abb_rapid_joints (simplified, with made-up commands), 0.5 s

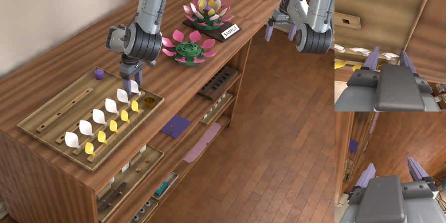R joints -26 -5 10 119 4 -92 -14, 273 -296 176, 0 0 -100, 0 -100 0, 94. L joints -37 14 14 99 -49 -59 89, 141 339 44, -6 -7 -100, 76 -65 0, 61. Torso joints 674. Base. Camera -1084 437 1071, 71 -14 -69, -14 -99 6
T_ROB_R: MoveAbsJ [-26.2,-4.6,9.6,119.1,3.9,-92.5,-14.5], v10, fine, tool0;
T_ROB_R: g_MoveTo 94.0;
T_ROB_L: MoveAbsJ [-36.9,13.8,14.1,98.5,-48.7,-58.7,89.1], v10, fine, tool0;
T_ROB_L: g_MoveTo 61.2;
Set_torso [674.2];
Set_base [0.0,0.0,0.0];

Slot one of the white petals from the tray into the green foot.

T_ROB_L: MoveAbsJ [-37.0,13.8,14.0,98.6,-48.6,-58.6,89.0], v10, fine, tool0;
T_ROB_L: g_MoveTo 41.2;
Set_base [-0.1,0.0,0.0];
